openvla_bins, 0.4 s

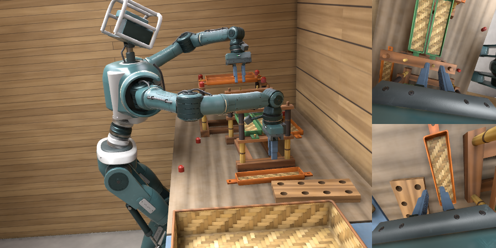R 313 109 1391, 8 95 31, -6 -31 95, 28. L 244 -200 1744, 9 100 2, -100 9 -2, 22. Base. Camera 1478, -8 -95 -31

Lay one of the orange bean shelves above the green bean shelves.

131 185 147 128 128 128 64 128 128 128 128 128 128 52 128 128 128
